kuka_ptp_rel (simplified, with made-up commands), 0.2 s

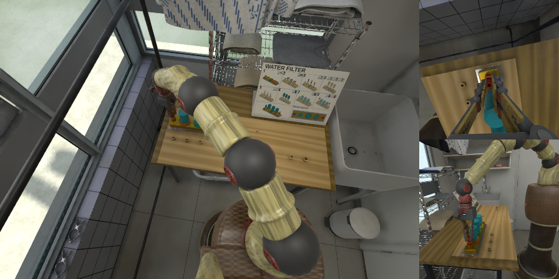R joints -35 60 21 49 0 49 140, 665 444 120, 0 1 -100, 96 -27 0, 12. Torso joints 400. Base. Camera 43 201 1069, 44 2 -90, 5 -100 0

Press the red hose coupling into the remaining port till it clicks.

PTP_REL {A1 0.01, A2 -0.09, A3 0.19, A4 0.21, A5 0.00, A6 -0.30, A7 -0.01}
GRIP(0.3)
